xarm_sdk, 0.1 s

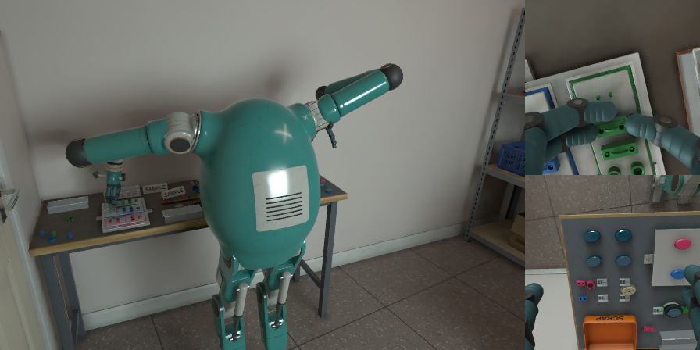R 251 -422 220, 0 -1 -100, 0 100 -1, 126, tips 0 -75 146, 12 74 147, -12 74 147. L 432 459 26, 1 14 -99, 94 -33 -3, 15, tips 0 19 130, 12 -5 130, -12 -20 131. Base. Camera -1087 456 722, 85 -38 -38, -40 -92 1
right.set_servo_cartesian([250.9, -422.5, 219.7, -179.5, 0.1, 180.0])
right.set_gripper_position(850)
right.move_thumb(0.0, -74.9, 145.6)
right.move_index(11.5, 73.7, 146.7)
right.move_middle(-11.5, 73.7, 146.7)
left.set_servo_cartesian([432.0, 458.6, 26.5, -178.2, -7.8, 70.6])
left.set_gripper_position(100)
left.move_thumb(0.0, 19.5, 129.9)
left.move_index(11.5, -5.0, 129.6)
left.move_middle(-11.5, -20.1, 130.9)
base.move(0.0, 0.0, 0.0)

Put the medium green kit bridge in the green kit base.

right.set_servo_cartesian([250.9, -422.5, 219.4, -179.5, 0.1, 180.0])
right.move_index(11.5, 73.6, 146.8)
right.move_middle(-11.5, 73.6, 146.8)
left.set_servo_cartesian([432.1, 458.5, 23.4, -178.2, -7.8, 70.6])
left.set_gripper_position(2)
left.move_thumb(0.0, 17.4, 129.0)
left.move_index(11.5, -5.7, 129.8)
left.move_middle(-11.5, -15.2, 128.9)
base.move(-0.2, 0.0, 0.0)
